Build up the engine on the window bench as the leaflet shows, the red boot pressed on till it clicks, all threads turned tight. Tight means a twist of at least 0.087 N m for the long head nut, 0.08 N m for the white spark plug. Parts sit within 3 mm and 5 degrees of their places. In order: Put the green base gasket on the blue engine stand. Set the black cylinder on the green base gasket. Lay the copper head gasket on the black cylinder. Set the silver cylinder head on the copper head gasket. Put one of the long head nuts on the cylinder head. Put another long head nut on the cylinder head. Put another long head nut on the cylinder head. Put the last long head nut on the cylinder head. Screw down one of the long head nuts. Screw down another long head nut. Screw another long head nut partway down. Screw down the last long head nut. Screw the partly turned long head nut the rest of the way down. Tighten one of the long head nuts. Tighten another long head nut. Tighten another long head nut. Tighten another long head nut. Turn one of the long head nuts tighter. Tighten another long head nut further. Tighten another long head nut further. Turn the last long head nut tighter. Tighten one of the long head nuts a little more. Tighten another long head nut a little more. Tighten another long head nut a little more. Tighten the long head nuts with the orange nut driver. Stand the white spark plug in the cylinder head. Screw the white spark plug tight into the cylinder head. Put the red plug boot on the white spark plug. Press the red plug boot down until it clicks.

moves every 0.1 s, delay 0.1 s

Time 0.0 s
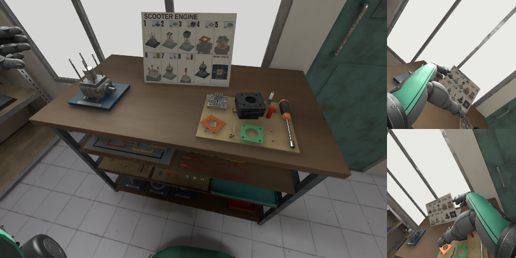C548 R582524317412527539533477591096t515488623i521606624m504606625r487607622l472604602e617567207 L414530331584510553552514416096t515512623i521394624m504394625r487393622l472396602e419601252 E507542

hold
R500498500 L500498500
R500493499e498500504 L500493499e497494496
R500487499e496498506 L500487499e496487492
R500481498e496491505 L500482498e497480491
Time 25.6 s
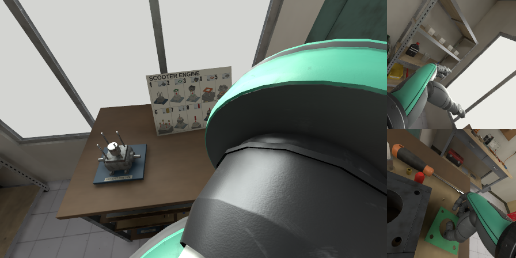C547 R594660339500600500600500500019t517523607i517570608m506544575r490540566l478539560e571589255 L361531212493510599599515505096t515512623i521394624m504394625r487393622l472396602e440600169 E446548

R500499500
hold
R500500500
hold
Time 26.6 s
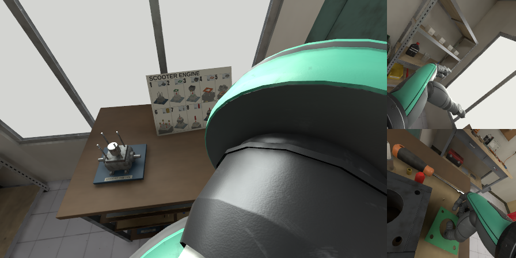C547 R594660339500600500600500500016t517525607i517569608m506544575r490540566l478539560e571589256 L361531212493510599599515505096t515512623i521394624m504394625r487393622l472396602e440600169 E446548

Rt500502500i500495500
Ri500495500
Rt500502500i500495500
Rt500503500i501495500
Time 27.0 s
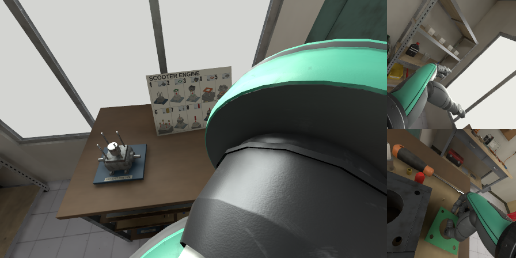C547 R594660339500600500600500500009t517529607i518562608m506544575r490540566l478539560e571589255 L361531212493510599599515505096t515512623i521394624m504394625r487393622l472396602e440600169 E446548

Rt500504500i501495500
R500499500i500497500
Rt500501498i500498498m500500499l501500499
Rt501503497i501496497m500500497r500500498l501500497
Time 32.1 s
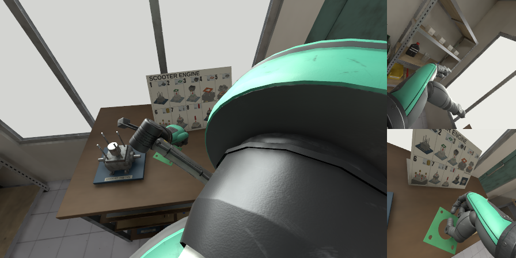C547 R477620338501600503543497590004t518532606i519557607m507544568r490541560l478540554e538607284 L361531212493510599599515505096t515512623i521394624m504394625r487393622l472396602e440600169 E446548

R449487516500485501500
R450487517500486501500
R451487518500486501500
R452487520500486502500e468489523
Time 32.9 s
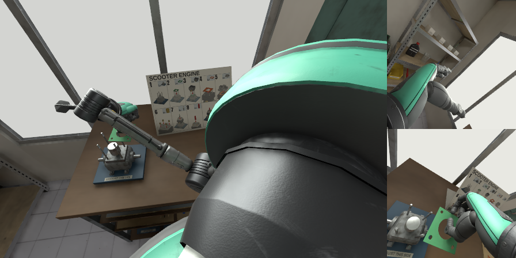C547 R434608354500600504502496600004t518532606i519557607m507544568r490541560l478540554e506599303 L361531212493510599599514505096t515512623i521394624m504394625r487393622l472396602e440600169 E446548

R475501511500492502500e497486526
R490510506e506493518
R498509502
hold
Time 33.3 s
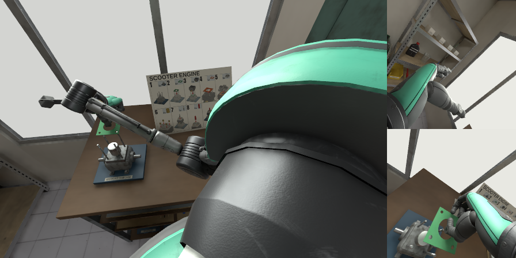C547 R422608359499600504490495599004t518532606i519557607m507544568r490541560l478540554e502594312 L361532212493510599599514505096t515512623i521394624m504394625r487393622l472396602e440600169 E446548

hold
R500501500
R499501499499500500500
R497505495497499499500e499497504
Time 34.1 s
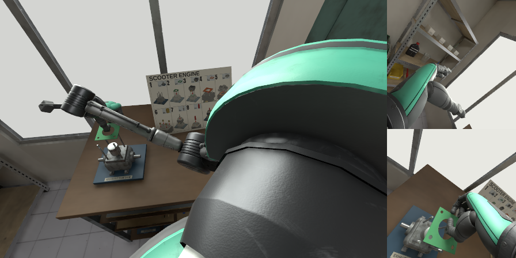C547 R420612355501600498490502599004t518532606i519557607m507544568r490541560l478540554e501592314 L361532212493510599599515505096t515512623i521394624m504394625r487393622l472396602e440600169 E446548

R498510496e502498504
R500506499
hold
hold
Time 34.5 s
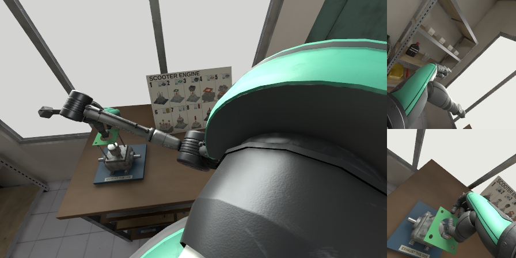C547 R419617352502600494490506599004t518532606i519558607m507544568r490541560l478540554e502592315 L361532212493510599599515505096t515512623i521394624m504394625r487393622l472396602e440600169 E446548

R500499500
hold
hold
R500499500501499500500
R500499499504498500500
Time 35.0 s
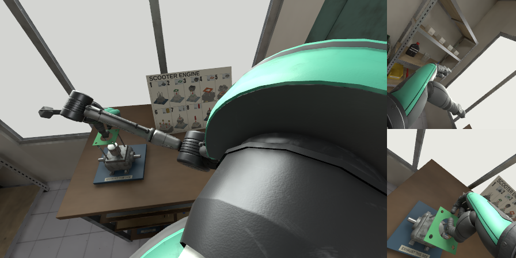C547 R419617353502600494490506599004t518532606i519558607m507544568r490541560l478540554e502592315 L361532212493510599599514505096t515512623i521394624m504394625r487393622l472396602e440600169 E446548

R500501499505498500500
R500503499
R500505499
R500505500
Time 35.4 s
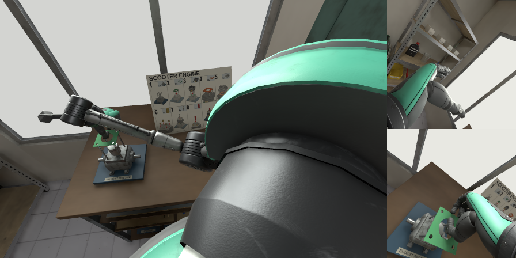C547 R419618352502600499487502599004t518532606i519558607m507544568r490541560l478540554e503592315 L361532212493510599599515505096t515512623i521394624m504394625r487393622l472396602e440600169 E446548

R500505500
R500499500
hold
hold
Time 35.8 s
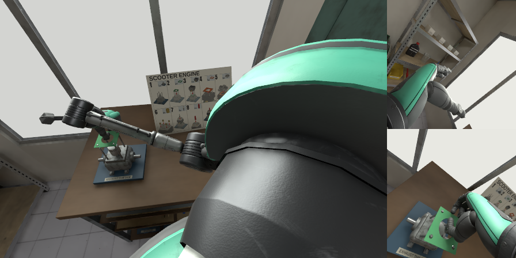C547 R419618352502600499487502599003t518532606i519558607m507544568r490541560l478540554e503593314 L361532212493510599599514505096t515512623i521394624m504394625r487393622l472396602e440600169 E446548

hold
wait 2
R501496500501500500500
R501493500
hold
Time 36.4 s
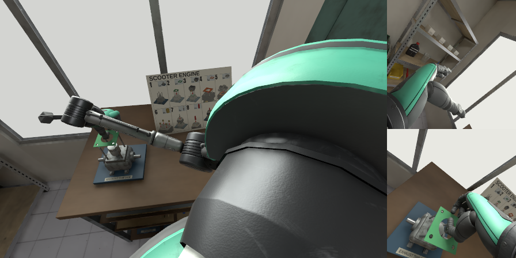C547 R419617352502600499487501599003t518532606i519558607m507544568r490541560l478540554e503593315 L361532212493510599599514505096t515512623i521394624m504394625r487393622l472396602e440600169 E446548

hold
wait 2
R501499501
R501500500
R500503500
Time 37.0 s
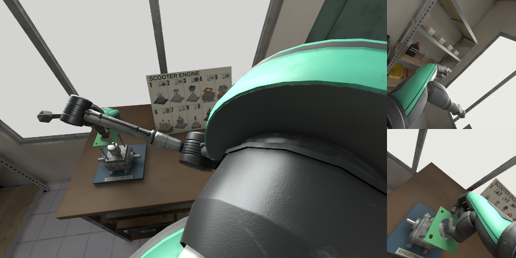C547 R419617352502600499487501599003t518532606i519558607m507544568r490541560l478540554e503592315 L361532212493510599599514505096t515512623i521394624m504394625r487393622l472396602e440600169 E446548

R500505500
R500505500
R500505500
R500505500
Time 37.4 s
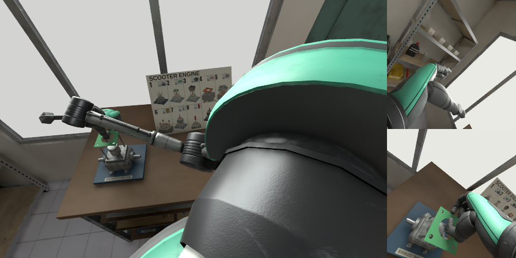C547 R419618352502600499487501599003t518533606i519558607m507544568r490541560l478540554e503593315 L361532212493510599599515505096t515512623i521394624m504394625r487393622l472396602e440600169 E446548

R500505500
R500505500
R500505500
R500505500
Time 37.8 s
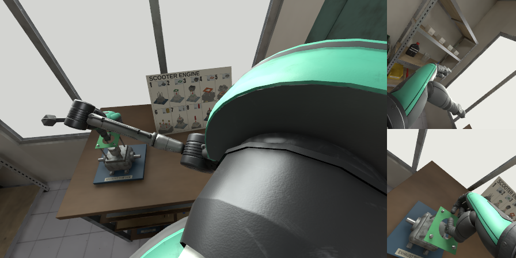C547 R419621353502600499487501599003t518532606i519558607m507544568r490541560l478540554e504593314 L361532212493510599599515505096t515512623i521394624m504394625r487393622l472396602e440600169 E446548

R500505500
R500505500
R500505500
R500505499
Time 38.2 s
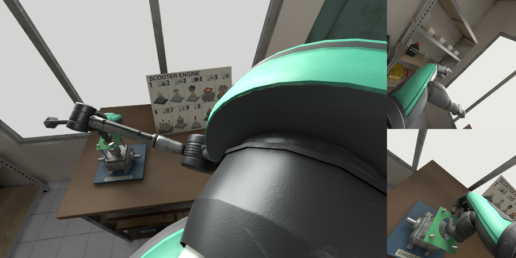C547 R419623353502600499487501599003t518532606i519558607m507544568r490541560l478540554e504594314 L361532212493510599599515505096t515512623i521394624m504394625r487393622l472396602e440600169 E446548

R500505499
R500505500
R500500500
hold
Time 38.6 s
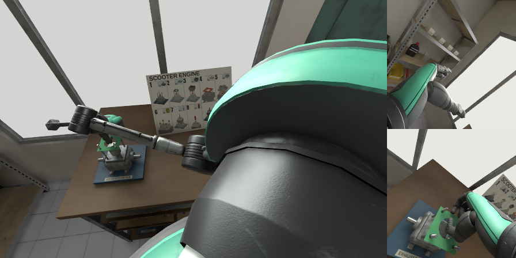C547 R419625353502600500487501599003t518532606i519558607m507544568r490541559l478540554e504594313 L361532212493510599599515505096t515512623i521394624m504394625r487393622l472396602e440600169 E446548

Rt499501500
hold
hold
hold
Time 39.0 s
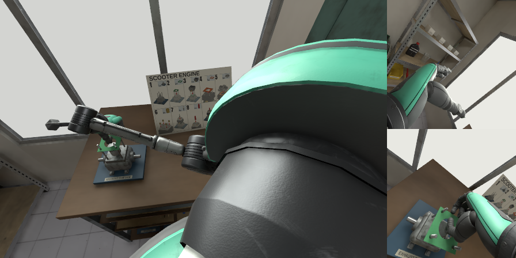C547 R419625352502600499487501599003t518533606i518558607m507544568r490541559l478540554e504594313 L361532212493510599599514505096t515512623i521394624m504394625r487393622l472396602e440600169 E446548

hold
Rt500500499i500499499
R500499500t500499500i500501500
hold
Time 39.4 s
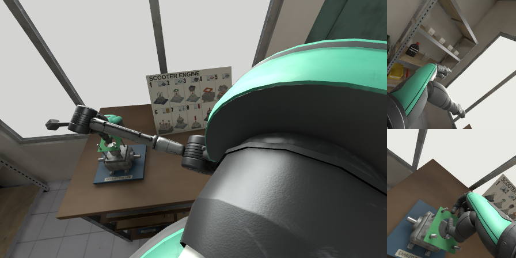C547 R419625352502600499487501599004t518532606i518558607m507544568r490541559l478540554e504594313 L361532212493510599599515505096t515512623i521394624m504394625r487393622l472396602e440600169 E446548

Rt500498500i500502500
Rt500497500i500503500
Rt500496500i500504500
Rt499492500i499510500m500500503r500500502l500500502
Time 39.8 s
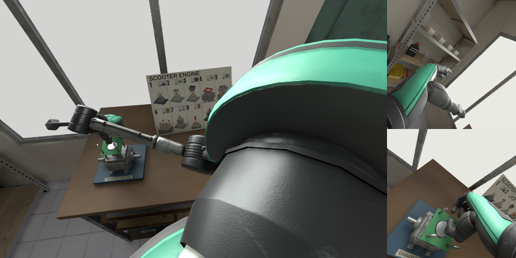C547 R419624352502600499487501599008t518530606i518561607m507544568r490541560l478540554e504594313 L361532212493510599599514505096t515512623i521394624m504394625r487393622l472396602e440600169 E446548

Rt499493500i498510500m500500505r500498503
Rm500500505r501498503
Rr501499504l500500502
Rm500500502
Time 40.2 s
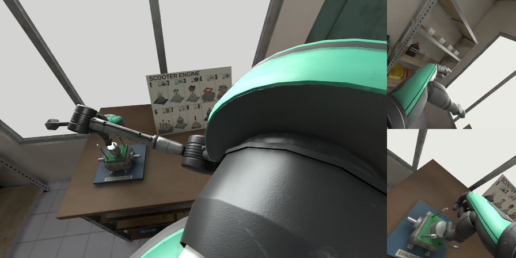C547 R419624352502600500487501599020t517522606i517571607m507544573r490539562l478540556e504594313 L361532212493510599599515505096t515512623i521394624m504394625r487393622l472396602e440600169 E446548

Rr500500504
Rr499501504l501499502
R500500500r499501504
Rr499501504
Rr500501504
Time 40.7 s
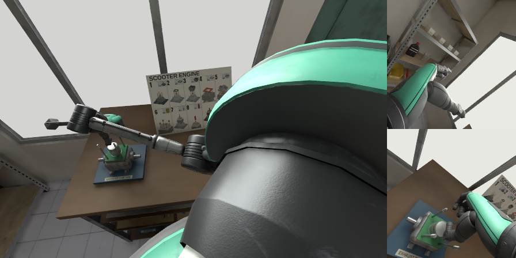C547 R419624352502600500487501599020t517522606i517572607m507544574r490540566l479539559e504594313 L361532212493510599599515505096t515512623i521394624m504394625r487393622l472396602e440600169 E446548

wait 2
Rr500501502
hold
R501502501
R501495501r500500501
R501483501
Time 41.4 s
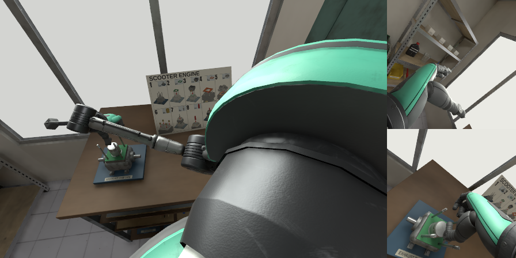C547 R419623352502600500487501599020t517522606i517572607m507544574r490541568l479539559e504594313 L361532212493510599599515505096t515512623i521394624m504394625r487393622l472396602e440600169 E446548

R504471502501500501500r500500499
R511464504503500503500r500500498
R525473510506499505500
R540492516509499507500
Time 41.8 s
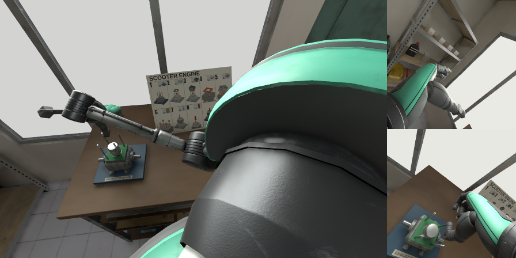C547 R422611354498600503487497599020t517522606i517572607m507544574r490541567l479539559e505593315 L361532212493510599599514505096t515512623i521394624m504394625r487393622l472396602e440600169 E446548

R550504520511498509500
R553506520512498510500e575505502
R553506519512498510500
R552507517512498510500
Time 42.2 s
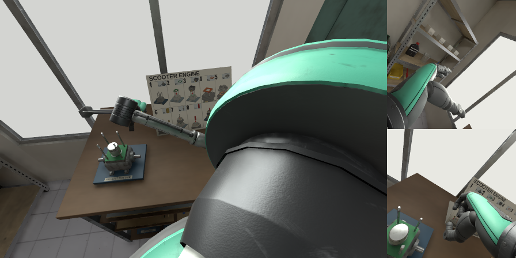C547 R443612363484597518486479597020t517522606i517572607m507544574r490541566l479539559e530597317 L361531212493510599599515505096t515512623i521394624m504394625r487393622l472396602e439600169 E446548

R551507515512498509500
R552507514511498507500e567478486
R553507512507498503500e559473487
R552507510502498499500e550470488
